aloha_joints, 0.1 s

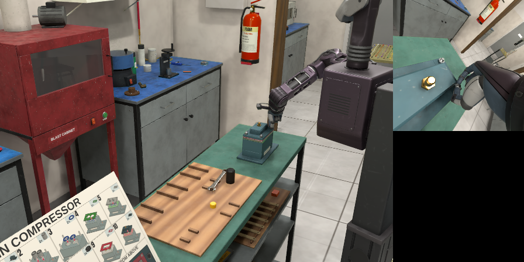R joints 92 43 -122 109 47 -81 129, 494 -222 110, 0 1 -100, 65 -76 -1, 3, tips 14 28 90, 16 49 92, 6 38 53, -9 35 47, -18 35 43. Torso joints 780. Base. Camera -451 1106 775, 67 -63 -39, -68 -73 0
[1.598, 0.752, -2.130, 1.911, 0.828, -1.421, 2.252, 0.04, 0.014, 0.028, 0.090, 0.016, 0.049, 0.092, 0.006, 0.038, 0.053, -0.009, 0.035, 0.047, -0.018, 0.035, 0.043, 0.780, 0.000, 0.000, 0.000]

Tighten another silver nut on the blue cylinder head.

[1.633, 0.686, -2.189, 1.864, 0.927, -1.436, 2.384, 0.00, 0.017, 0.041, 0.082, 0.018, 0.035, 0.083, 0.006, 0.038, 0.053, -0.009, 0.036, 0.047, -0.017, 0.034, 0.044, 0.782, 0.000, 0.000, 0.000]
